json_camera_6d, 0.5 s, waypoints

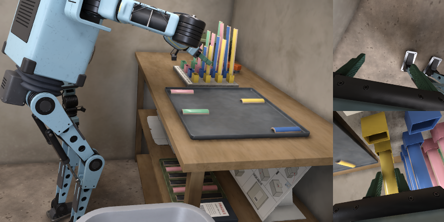R 188 -229 1456, 76 52 39, -19 -39 90, 31. L -565 134 1899, -7 92 39, 61 35 -71, 110. Base. Camera 1287, 7 -92 -39
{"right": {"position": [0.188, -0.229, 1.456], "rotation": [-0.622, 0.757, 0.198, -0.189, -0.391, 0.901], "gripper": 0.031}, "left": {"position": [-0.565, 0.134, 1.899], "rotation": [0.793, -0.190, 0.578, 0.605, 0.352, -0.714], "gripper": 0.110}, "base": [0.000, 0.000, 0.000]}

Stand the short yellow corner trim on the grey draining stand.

{"right": {"position": [0.187, -0.210, 1.465], "rotation": [-0.622, 0.757, 0.199, -0.188, -0.392, 0.901], "gripper": 0.001}, "left": {"position": [-0.565, 0.134, 1.899], "rotation": [0.793, -0.190, 0.578, 0.605, 0.352, -0.714], "gripper": 0.110}, "base": [0.000, 0.000, 0.000]}
